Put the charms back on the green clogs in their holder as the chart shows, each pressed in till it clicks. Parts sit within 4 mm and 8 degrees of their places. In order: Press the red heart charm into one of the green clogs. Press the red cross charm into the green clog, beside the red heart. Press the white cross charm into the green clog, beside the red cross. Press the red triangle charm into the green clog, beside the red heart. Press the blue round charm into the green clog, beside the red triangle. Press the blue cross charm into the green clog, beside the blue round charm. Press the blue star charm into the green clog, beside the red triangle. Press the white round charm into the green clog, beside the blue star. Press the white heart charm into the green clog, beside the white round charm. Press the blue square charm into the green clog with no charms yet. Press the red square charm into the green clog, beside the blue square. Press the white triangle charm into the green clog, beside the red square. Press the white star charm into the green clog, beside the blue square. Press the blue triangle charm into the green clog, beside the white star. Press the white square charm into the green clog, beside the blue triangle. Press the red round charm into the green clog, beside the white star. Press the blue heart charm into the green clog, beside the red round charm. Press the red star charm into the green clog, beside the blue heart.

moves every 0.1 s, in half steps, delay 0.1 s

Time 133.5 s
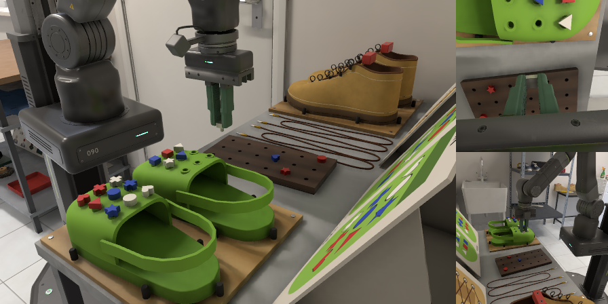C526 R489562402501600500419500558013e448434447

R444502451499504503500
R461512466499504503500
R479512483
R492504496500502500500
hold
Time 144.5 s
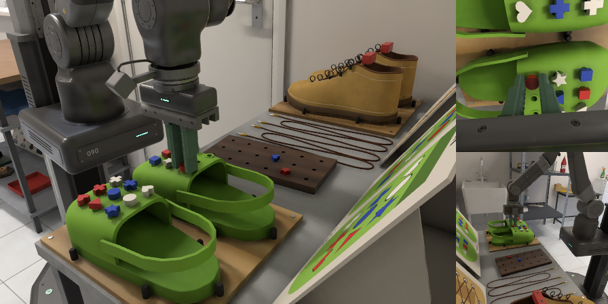C526 R479569377500600500421500561016e450440430

hold
hold
R498502501
R498506501500500500510
R499504503500500500506
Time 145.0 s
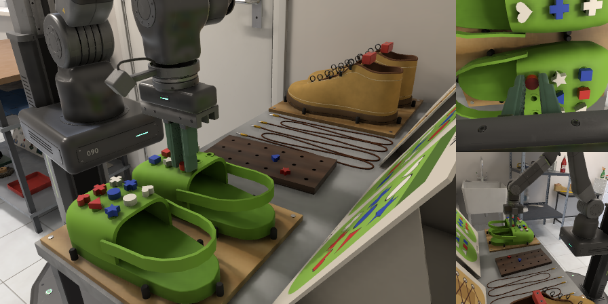C526 R479569376500600500421500561016e450440430

hold
hold
hold
hold
R498496501
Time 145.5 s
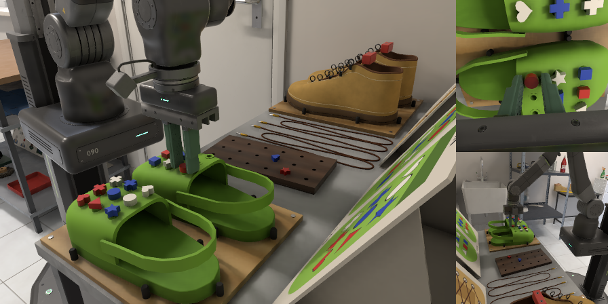C526 R479569377500600500421500561022e450440430

R498488501
R502478503
R519474521
R539478544500498500504
R554488560500496500500
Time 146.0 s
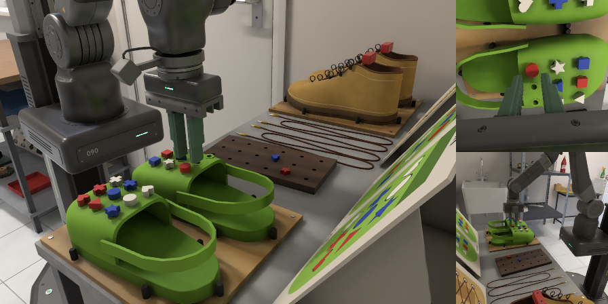C526 R483565381500600500420500560022e450438434

R562496569
R567502573500498500500
R567506573500496500500
R565514572
R565520572502498499500
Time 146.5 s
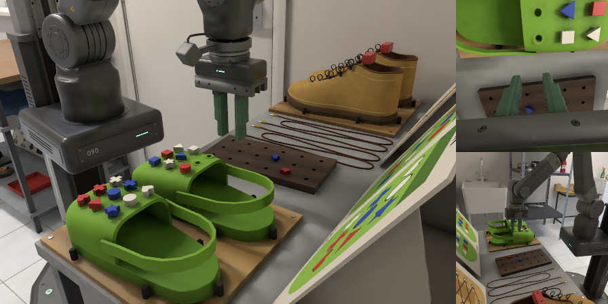C526 R501566400500600500419500558026e457438444

R564526571502496499500
R561534567
R554544560500498500500
R545550550500496500500
R531550532
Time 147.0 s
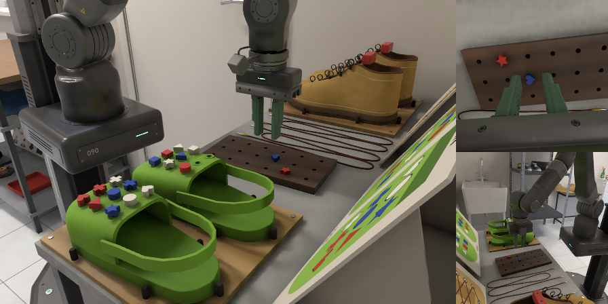C526 R517577417499600500417499556026e471445449

R514542517501498497500
R504524507501498497500
R499506503
hold
hold
